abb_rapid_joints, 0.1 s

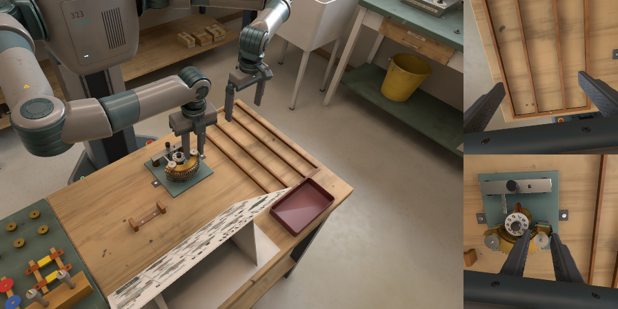R joints 88 12 -91 98 -92 89 -83, 554 42 83, 0 0 -100, 18 98 0, 35. L joints 90 55 -89 120 -90 91 65, 520 282 112, 0 0 -100, 0 -100 0, 128. Torso joints 649. Base. Camera 1067 -339 821, -44 48 -76, 66 75 9
T_ROB_R: MoveAbsJ [88.2,11.5,-90.7,98.0,-92.1,89.2,-82.9], vmax, fine, tool0;
T_ROB_R: g_MoveTo 34.9;
T_ROB_L: MoveAbsJ [90.2,54.9,-88.9,119.9,-89.6,91.0,65.1], vmax, fine, tool0;
T_ROB_L: g_MoveTo 128.0;
Set_torso [649.2];
Set_base [0.0,0.0,0.0];

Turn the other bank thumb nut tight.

T_ROB_R: MoveAbsJ [88.4,11.4,-91.1,98.0,-91.9,88.9,-118.8], vmax, fine, tool0;
